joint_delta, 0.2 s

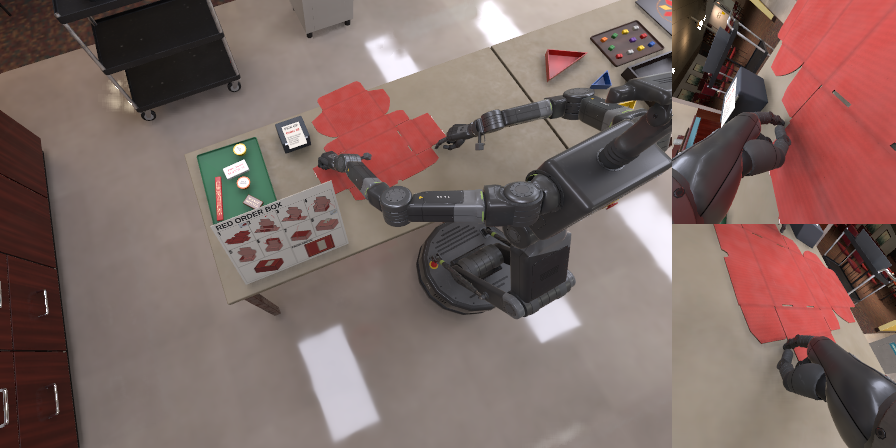R joints 53 22 -83 98 35 -60 38, 411 31 12, -5 -5 -100, 74 67 -7, 0, tips 33 78 95, 29 110 120, 5 40 64, -10 37 58, -22 38 55. L joints 63 56 -89 56 60 -27 17, 567 540 11, 1 27 -96, -100 0 -1, 0, tips 32 -78 94, 28 -111 121, 6 -40 64, -10 -38 59, -22 -38 54. Torso joints 351. Base. Camera -109 812 1309, 32 -14 -94, -46 -89 -3

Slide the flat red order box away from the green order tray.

R501495498493505496498500t500500500i500499501m500500500r500500500l501499499 L500495498492509496490500t500500500i501502501m500500500r500500500l500501501 B500500500
